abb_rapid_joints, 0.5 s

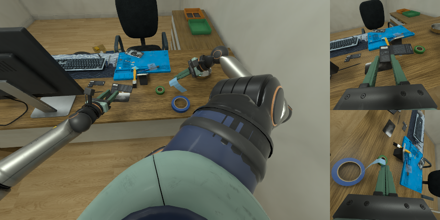R joints -41 42 50 117 88 -69 96, 338 -440 153, 63 34 -70, 76 -44 47, 0. L joints 73 14 -102 87 9 -22 -111, 521 -151 151, 51 -75 -41, -84 -55 -4, 33. Torso joints 344. Camera 84 -51 598, 33 -38 -86, -76 -65 0
T_ROB_R: MoveAbsJ [-40.5,42.3,50.5,117.0,87.9,-68.8,96.4], vmax, fine, tool0;
T_ROB_R: g_MoveTo 0.1;
T_ROB_L: MoveAbsJ [72.6,13.5,-101.6,86.9,9.3,-22.0,-110.8], vmax, fine, tool0;
T_ROB_L: g_MoveTo 33.1;
Set_torso [344.2];

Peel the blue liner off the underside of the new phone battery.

T_ROB_R: MoveAbsJ [-44.6,39.2,58.0,119.0,70.6,-64.4,107.6], vmax, fine, tool0;
T_ROB_R: g_MoveTo 0.0;
T_ROB_L: MoveAbsJ [68.3,12.2,-101.5,89.7,12.5,-43.5,-104.4], vmax, fine, tool0;
T_ROB_L: g_MoveTo 0.0;
